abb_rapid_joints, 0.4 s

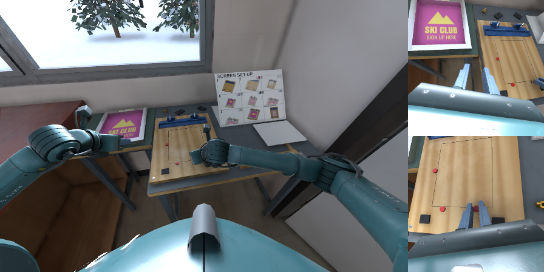R joints 58 23 -80 109 -153 76 61, 479 16 55, 58 25 -78, 40 -92 0, 14. L joints 11 60 -10 133 -139 74 38, 462 298 152, 72 -7 -70, -9 -100 1, 31. Torso joints 373. Base. Head 0 43. Camera 112 0 506, 73 0 -68, 0 -100 0
T_ROB_R: MoveAbsJ [58.1,22.7,-80.4,108.9,-152.7,75.6,61.4], vmax, fine, tool0;
T_ROB_R: g_MoveTo 14.1;
T_ROB_L: MoveAbsJ [10.6,60.2,-10.0,132.8,-139.1,74.1,38.1], vmax, fine, tool0;
T_ROB_L: g_MoveTo 30.5;
Set_torso [372.6];
Set_base [0.0,0.0,0.0];
Set_head [0.0,43.0];

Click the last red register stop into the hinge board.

T_ROB_R: MoveAbsJ [58.1,22.9,-81.8,108.2,-153.3,74.2,62.2], vmax, fine, tool0;
T_ROB_R: g_MoveTo 0.3;
T_ROB_L: MoveAbsJ [10.5,60.2,-10.0,132.8,-139.2,74.0,38.1], vmax, fine, tool0;
Set_torso [373.4];
